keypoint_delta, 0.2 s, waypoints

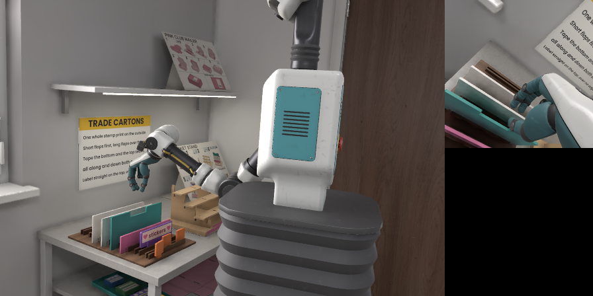R -275 371 1415, 0 100 0, -84 0 54, 14, tips 15 32 124, 24 62 125, 6 62 125, -10 40 66, -22 39 60. Base. Camera 575, 1 15 99, 100 -6 0

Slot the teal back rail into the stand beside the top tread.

R500515499503500498496500503t500500500i500500500m500500500r500500500l500500500 B500500500
